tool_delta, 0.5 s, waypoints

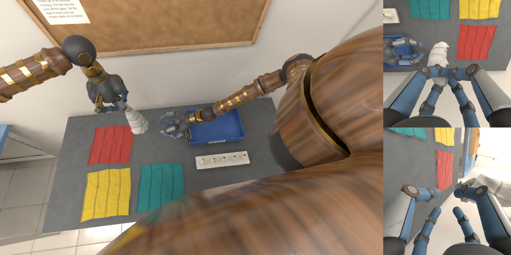R -162 863 410, -90 43 -9, -37 -64 67, 50, tips 0 -35 178, 34 0 179, 0 34 179, -34 0 179. L -312 611 395, 0 100 -1, -63 0 -77, 3, tips 0 12 175, 11 3 175, -1 -11 175, -9 0 174. Base. Head -28 64. Camera 1861, 0 90 43, 100 0 0

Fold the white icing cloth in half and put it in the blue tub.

R506507497501499500478t500509499i490500498m500489498r510500498 L500500500501500518497t500488492i480497487m501521486r518500488
